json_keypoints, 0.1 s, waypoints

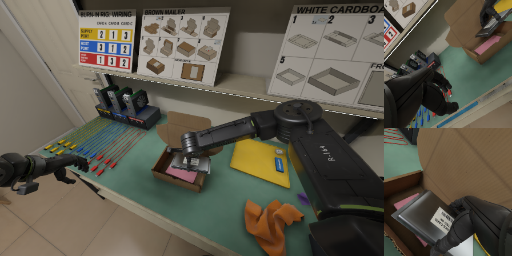R 487 -56 125, -16 8 -98, 93 -31 -17, 81, tips 12 -10 103, 18 90 104, 3 89 105, -11 89 102, -23 84 87. L 420 339 221, 0 0 -100, -91 42 0, 31, tips 12 -18 104, 18 -61 105, 4 -61 106, -11 -61 102, -23 -62 91. Base. Head -8 40. Camera 138 -11 629, 75 -11 -65, -14 -99 0
{"right": {"points": [505.7, -65.3, 243.3, 439.9, -40.0, 133.9, 533.8, -71.4, 116.4], "thumb": [11.9, -10.0, 103.2], "index": [17.8, 89.8, 103.8], "middle": [3.5, 89.0, 104.7], "ring": [-10.7, 88.8, 102.1], "little": [-23.3, 84.3, 87.2]}, "left": {"points": [420.3, 339.1, 341.3, 397.5, 350.0, 221.3, 443.4, 328.6, 221.3], "thumb": [12.5, -17.6, 104.4], "index": [17.6, -60.6, 105.3], "middle": [3.8, -61.1, 105.5], "ring": [-10.9, -60.6, 102.1], "little": [-23.0, -62.5, 91.5]}, "base": [0.0, 0.0, 0.000], "head": [-0.145, 0.703]}

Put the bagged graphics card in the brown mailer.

{"right": {"points": [524.7, -13.1, 248.1, 468.9, 14.8, 135.6, 550.6, -26.5, 122.8], "thumb": [12.0, 20.7, 106.2], "index": [17.3, 72.3, 107.6], "middle": [3.3, 79.8, 105.7], "ring": [-9.8, 81.7, 103.6], "little": [-23.4, 84.3, 87.2]}, "left": {"points": [420.3, 340.2, 341.5, 397.9, 351.3, 221.5, 443.6, 329.8, 221.6], "thumb": [12.2, -17.0, 104.5], "index": [18.1, -60.4, 105.6], "middle": [3.7, -61.2, 105.5], "ring": [-10.9, -59.8, 102.1], "little": [-23.4, -62.4, 91.5]}, "base": [0.0, -0.3, 0.001]}
